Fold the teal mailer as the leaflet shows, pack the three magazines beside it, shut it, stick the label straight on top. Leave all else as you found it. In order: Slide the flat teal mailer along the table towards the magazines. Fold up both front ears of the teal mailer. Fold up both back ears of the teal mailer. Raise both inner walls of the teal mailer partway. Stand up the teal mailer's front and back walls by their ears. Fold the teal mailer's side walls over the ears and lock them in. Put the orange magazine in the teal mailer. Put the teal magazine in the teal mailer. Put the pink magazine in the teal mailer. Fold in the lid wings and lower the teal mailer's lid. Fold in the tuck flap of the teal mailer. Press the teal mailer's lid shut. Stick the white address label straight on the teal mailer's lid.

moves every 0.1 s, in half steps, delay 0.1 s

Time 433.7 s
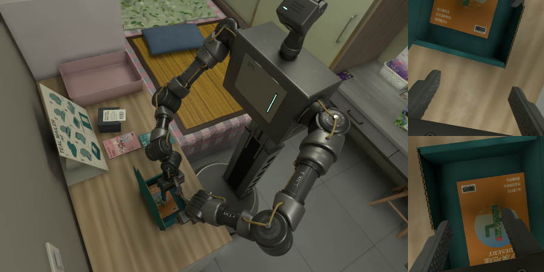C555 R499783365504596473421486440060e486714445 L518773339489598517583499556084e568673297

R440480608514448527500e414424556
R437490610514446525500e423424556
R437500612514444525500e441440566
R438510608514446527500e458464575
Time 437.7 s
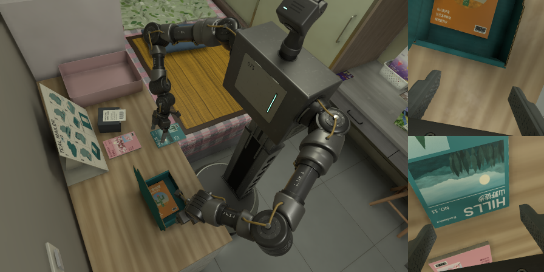C555 R478794453489594468553479418108e470689525 L518773339489598517583499556084e568673297

R537482545480486452500
R537482547479486454500
R535486547479486454500
R534488549479486454500
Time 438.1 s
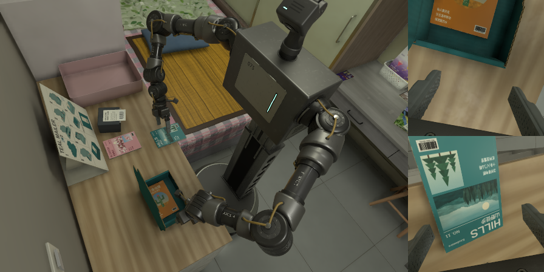C555 R485790462522587456549451428108e473682534 L518773339489598517583499556084e568673297

R533494545479486454500
R531500542479486454500e492522475
R522504528484490467500
R511502511491494483500
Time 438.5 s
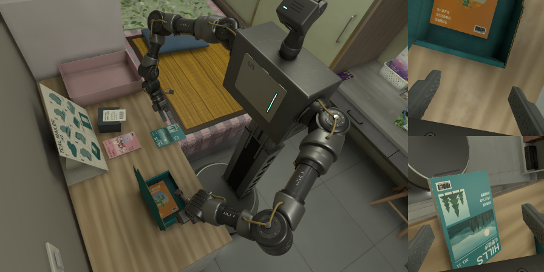C555 R492789472552568449536428441108e473683533 L518773339489598517583499556084e568673297

hold
R502498500
hold
hold
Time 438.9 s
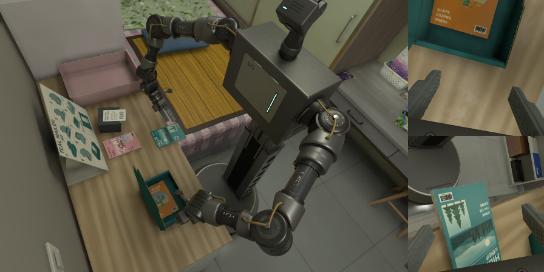C555 R493789474559562448532423444108e473685531 L518773339489598517583499556084e568673297

hold
hold
hold
R502500500498500498500
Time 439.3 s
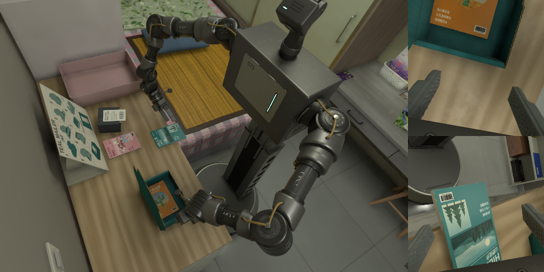C555 R493789474559562448532423444108e473685531 L517773339489598517583499556084e568673297

R515502511487498491500
R527508520477496486500
R527520514473498484500
R518528497477500488500
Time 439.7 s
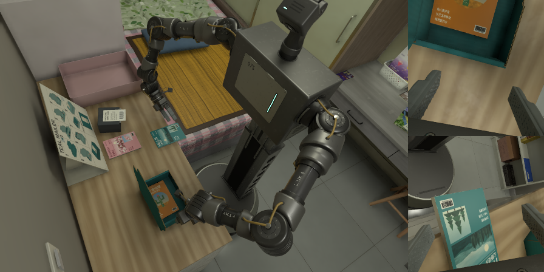C555 R496790476563554444528417451108e474688531 L518773339489598517583499556084e568673297

R517526483486500493500
R520518473
R521512467
R518508471500500500460
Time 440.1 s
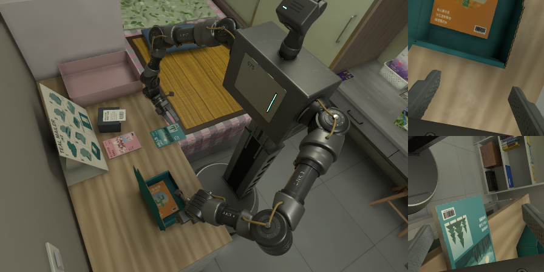C555 R500794473566544439523411461108e476697526 L517773339489598517583499556084e568673297

R511504485500500500460
R502500500500500500460
R496498506500500500460
R495496508500500500460
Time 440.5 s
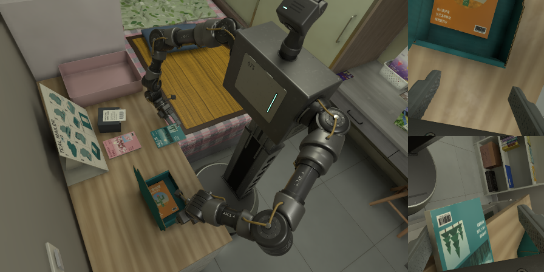C555 R502796470566544439523411461091e476698525 L518773339489598517583499556084e568673297

R498496506500500500460
R498496506500500500460
R498496504500500500460
R498496504500500500466
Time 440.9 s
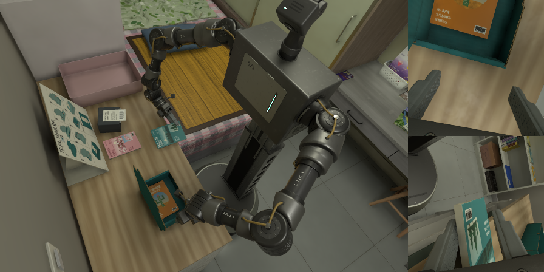C555 R501795471566544439523411461034e476698526 L518773339489598517583499556084e568673297

R500494502
hold
R500496500
hold
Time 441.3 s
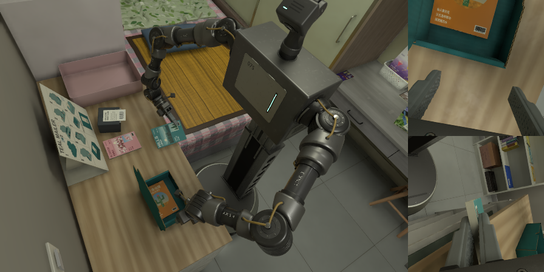C555 R501794472566544439523411461009e476697527 L517773339489598517583499556084e568673297

hold
hold
R495458488
R490416475500502500500
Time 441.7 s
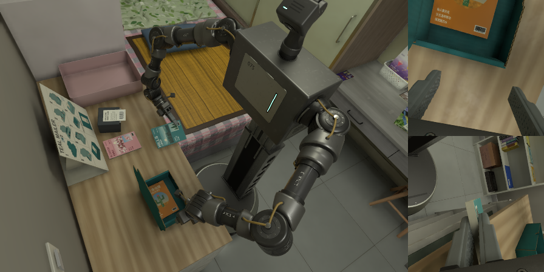C555 R501794472566544439523411461009e476697527 L518773339489598517583499556084e568673297

R483396457504516500500
R484404443508530497500
R482422424510540497500
R479438408512544497500
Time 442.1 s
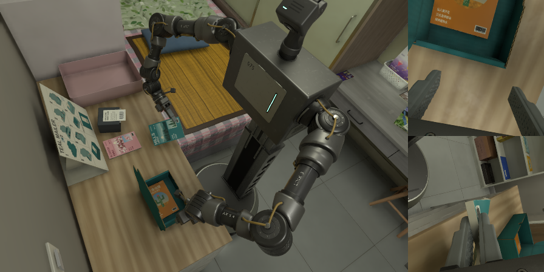C555 R498776464560546434518413455009e476684536 L517774339489598517583499556084e568673297

R476456398512546497500
R474468392512546495500e495508490
R474474388512546495500e488520475
R476476390512546497500e486528467
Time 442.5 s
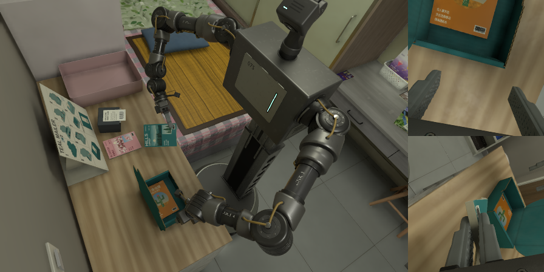C555 R494766444538552423500417444009e477682539 L518773339489598517583499556084e568673297

R480478392512546497500e483534457
R484480392512544497500
R490486393512544497500
R496490391514544497500
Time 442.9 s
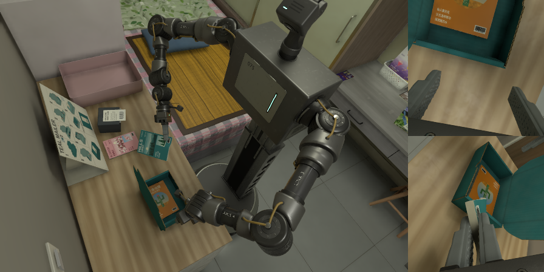C555 R490762421514559420479423440009e474689530 L518773339489598517583499556084e568673297

R506496392514544497500
R514500393512542499500
R522506397512542499500
R526510400514542497500e507560356
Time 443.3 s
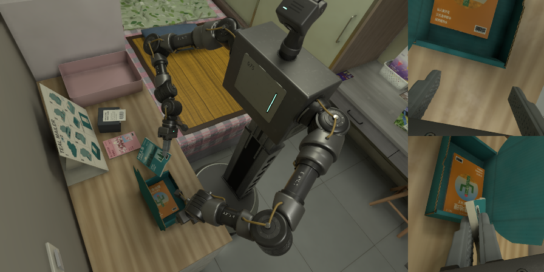C555 R491761399491566425458430443009e471702510 L517773339489598517583499556084e568673297

R530512400514542497500e516554345
R530512400514542499500e538558344
R530512400512540499500
R530510402510534499500
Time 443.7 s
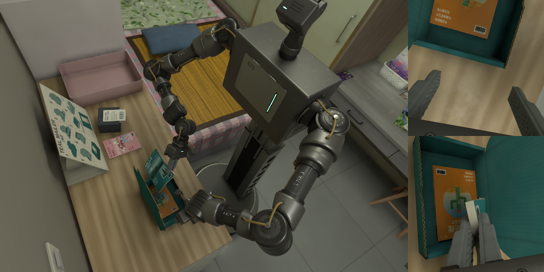C555 R497763378472573438441436451009e475714480 L517774339489598517583499556084e568673297

R532510400506522498500
R531510406
R519506437
hold
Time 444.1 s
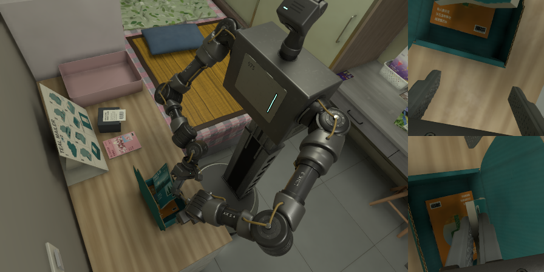C555 R503766358463576447433439459009e489722456 L518773339489598517583499556084e568673297

hold
R498500504
R500500502
R496520496502496500500
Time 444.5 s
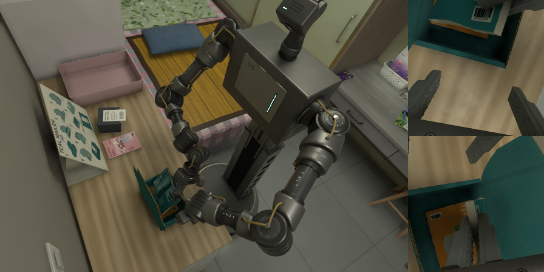C555 R504766355463576446433439459009e490722453 L517773339489598517583499556084e568673297

R485552485502492500500
R476574478502490498500
R471576480502492498500e488480477
R481562487502498496514
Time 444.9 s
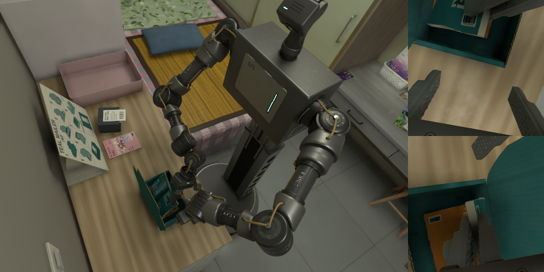C555 R502775352466577446434439455009e488718450 L518773339489598517583499556084e568673297

R494538496505506492500
R504526500509510487534
R506530502513508481500
R504536504516502475524
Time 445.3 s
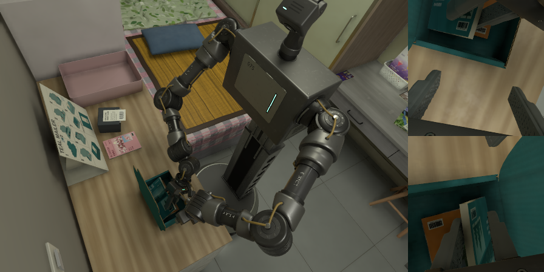C555 R500784351469580449430445455036e490719447 L518773339489598517583499556084e568673297

R502542502518500471500
R500542502518500471517
R502542502518500471500
R506534504516500473505
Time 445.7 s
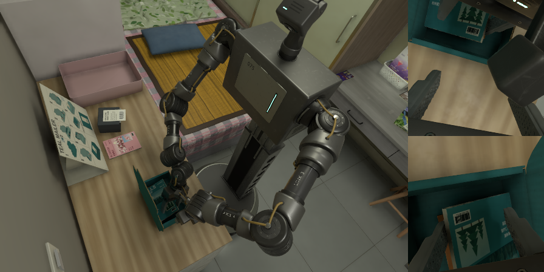C555 R500793351484590460421464450073e496722443 L517773339489598517583499556084e568673297

R510526507514500479500
R513516509511500483500
R515510509509500485500
R509480517505500488482
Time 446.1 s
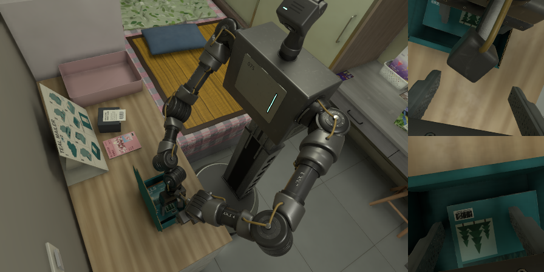C555 R502799352499595470417483447078e500720436 L518773339489598517583499556084e568673297

R498436526
R483410545502500500500
R469410562e456492545
R460434581502490506500e438478553
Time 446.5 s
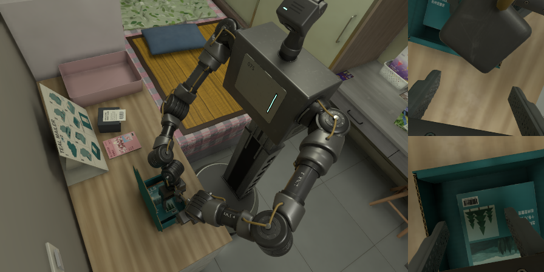C555 R502788357504596472416488447062e496720440 L518774339489598518583499556084e568673297

R449460596505474512500e417460564
R442480606511462519500e409446567
R440488608512456521500e413436568
R436494605512454521500e419428568
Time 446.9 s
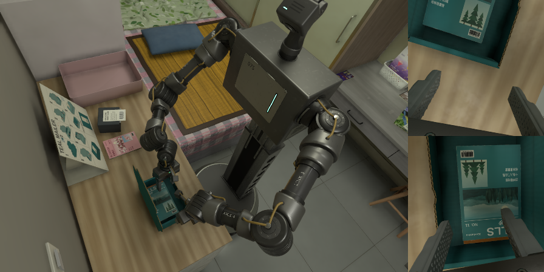C555 R492779375500597475426483435060e481713452 L518774339489598517583499556084e568673297

R424500599512454521500e427424567
R411508586512454521500e445440562
R400516571510454521500e464460555
R395522558510456521500
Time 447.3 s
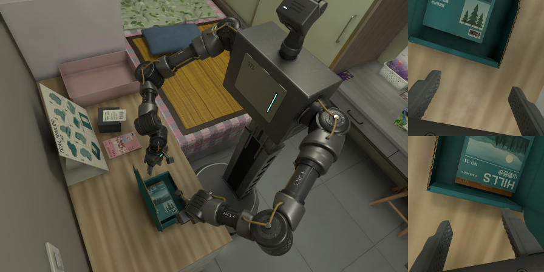C555 R476778395492598481454480414060e467699465 L518773339489598517583499556084e568673297

R392522552510456521500
R392522550510456521500e489486539
R392524550510456521500
R392526550510454523500
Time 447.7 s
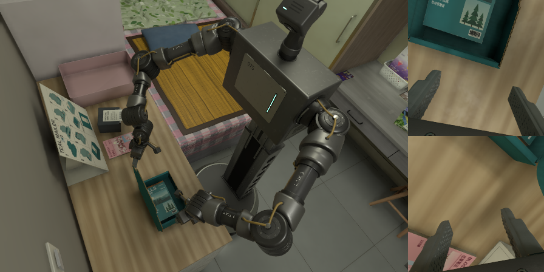C555 R454783405483597484486482403060e462695474 L517773339489598517583499556084e568673297

R390524550510454523500
R392524550510454523500
R392524550508454523500
R396524550508456523500
